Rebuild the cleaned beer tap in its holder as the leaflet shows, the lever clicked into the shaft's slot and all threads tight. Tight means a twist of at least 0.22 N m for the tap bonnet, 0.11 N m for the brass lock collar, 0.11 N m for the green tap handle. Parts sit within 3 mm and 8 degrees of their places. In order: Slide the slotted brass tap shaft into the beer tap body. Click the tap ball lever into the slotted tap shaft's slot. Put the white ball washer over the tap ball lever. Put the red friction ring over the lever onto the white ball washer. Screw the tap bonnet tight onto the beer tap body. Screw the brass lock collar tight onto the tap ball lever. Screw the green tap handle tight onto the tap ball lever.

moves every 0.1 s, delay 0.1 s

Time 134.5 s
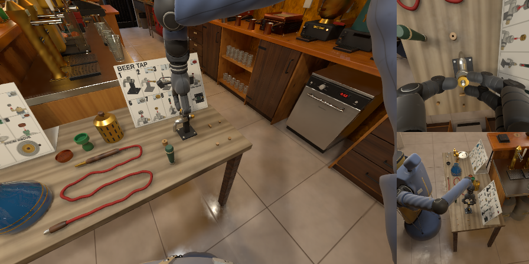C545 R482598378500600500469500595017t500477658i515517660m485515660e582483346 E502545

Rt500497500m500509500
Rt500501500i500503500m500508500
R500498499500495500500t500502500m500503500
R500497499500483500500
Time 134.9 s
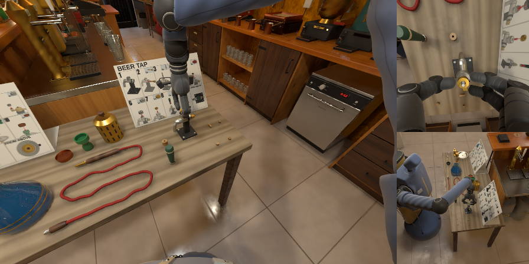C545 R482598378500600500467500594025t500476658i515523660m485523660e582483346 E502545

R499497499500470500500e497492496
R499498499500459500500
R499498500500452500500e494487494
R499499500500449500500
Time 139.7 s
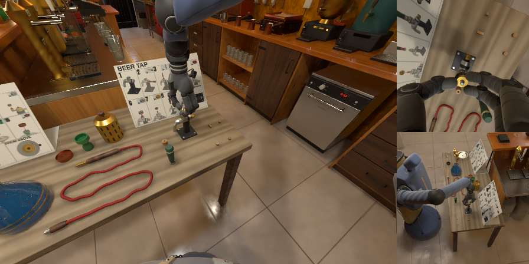C545 R482598378500600500556500417013t500478658i515514660m485512660e576469339 E502545

R500501500500552500500e508518511
R500501500501552500500
R500501500501550500500
R500501500500547500500e502509505
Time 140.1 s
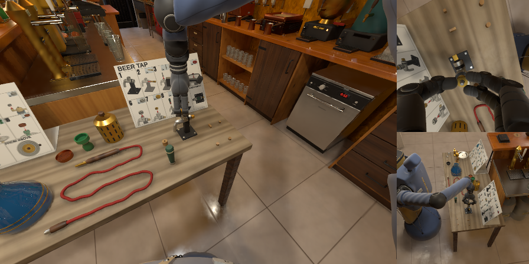C545 R482598378500600500487500401012t500478658i515514660m485512660e579476342 E502545

R501501500500547500500
R501501500500549499500e503511507
R501501500500551500500
R501501499500551500500e505516509
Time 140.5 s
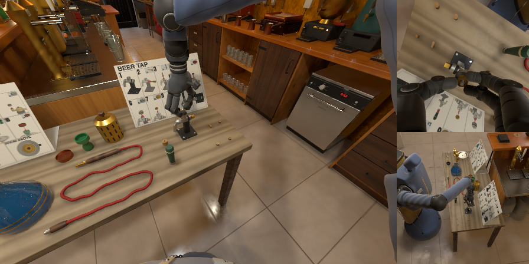C545 R482598378500600500427500432012t500478658i515514661m485512661e581479344 E502545

R501501499500551500500
R501501499500552499500e504516508
R501501498500551499500
R500501498500551500500e504515507
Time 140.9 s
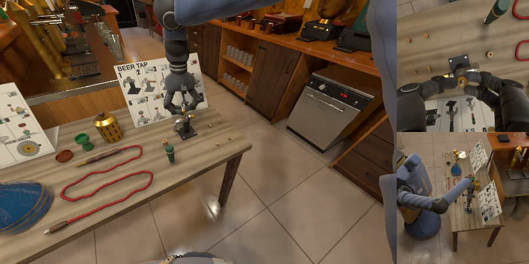C545 R482598378500600500400500498012t500479658i515514661m485513661e582485347 E502545

R500501498500552500500
R500501498500552500500
R500501498500552499500e503515507
R500501497500550499500e500508504
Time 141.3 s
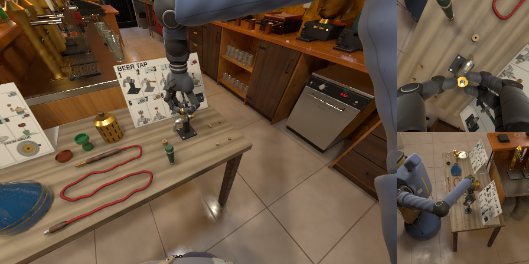C545 R482598378499600500425500566012t500479658i515514661m485513661e584490349 E502545

R500501497500543499500e496490496
R500501497500534500500t500503500i500496498m500496498e494478490
R499501497500521500500t500501500i500498500m500499500e495483492
R499501498500511500500t500499500i500501500m500501500
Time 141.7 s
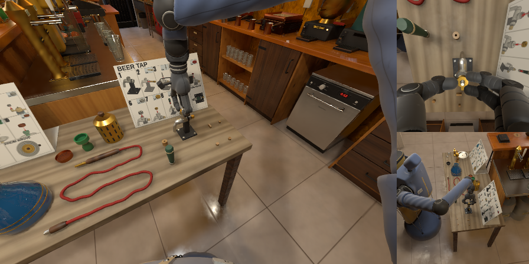C545 R482598378500600500465500594013t500479658i515515661m485514661e582484347 E502545

Rt500497500i500502500m500502500
Rt500496500i500504500m500503500
Rt500495500i500506500m500505500
Ri500507499m500508499
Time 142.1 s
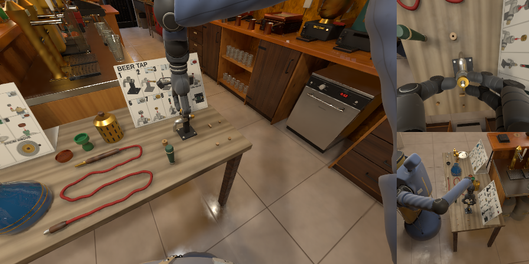C545 R482598378500600500468500595020t500475658i515518661m485517661e582484347 E502545

Rt500501500i500505499m500506499
R499499499500496500500
R499498499500484500500t500502501
R499497499500471500500i500499500e498492496
